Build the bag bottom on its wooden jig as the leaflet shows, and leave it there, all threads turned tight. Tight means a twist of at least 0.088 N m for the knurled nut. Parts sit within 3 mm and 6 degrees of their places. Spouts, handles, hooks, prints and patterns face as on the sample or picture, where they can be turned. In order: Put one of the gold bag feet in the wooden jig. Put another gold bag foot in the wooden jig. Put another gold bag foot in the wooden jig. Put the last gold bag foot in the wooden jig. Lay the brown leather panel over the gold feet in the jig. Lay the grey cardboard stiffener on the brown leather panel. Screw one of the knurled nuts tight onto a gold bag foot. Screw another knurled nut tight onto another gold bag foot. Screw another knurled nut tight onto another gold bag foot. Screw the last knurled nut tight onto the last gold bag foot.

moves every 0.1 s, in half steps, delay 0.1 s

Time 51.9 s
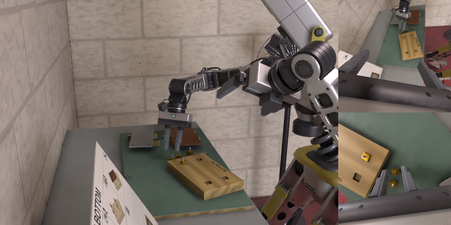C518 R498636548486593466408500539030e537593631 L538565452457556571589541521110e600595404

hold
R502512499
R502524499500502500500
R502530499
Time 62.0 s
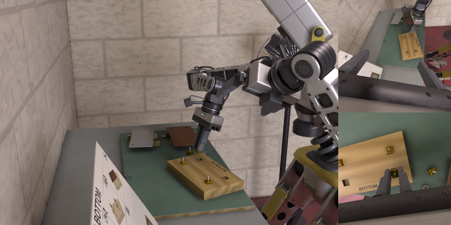C518 R520631537468594485456499590017e526589616 L538565452457556571589541521110e600595404

hold
R500500500500500500500
hold
R500502500
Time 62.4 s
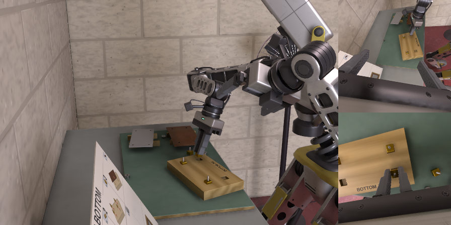C518 R520634537469594484455500589017e527590617 L538565452457556571589541521110e600595404

R500508500
R500516500
R500518500
R500516500
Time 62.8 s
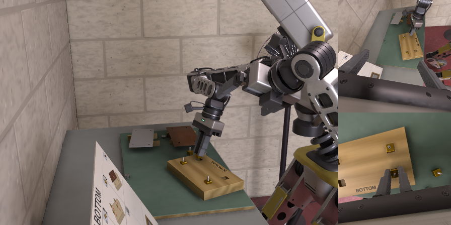C518 R520636537469594484455500589017e527591617 L538565452457556571589541521110e600595404

R500514500
R500512500
hold
hold
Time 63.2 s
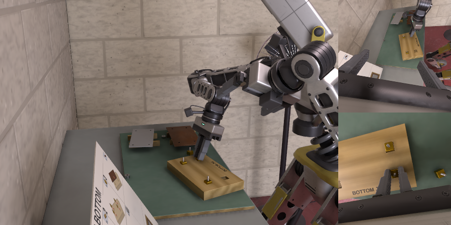C518 R520639537468594484455500589017e527592617 L538565452457556571589541521110e600595404

R500502500502500499513
hold
R500502500500500500500
hold
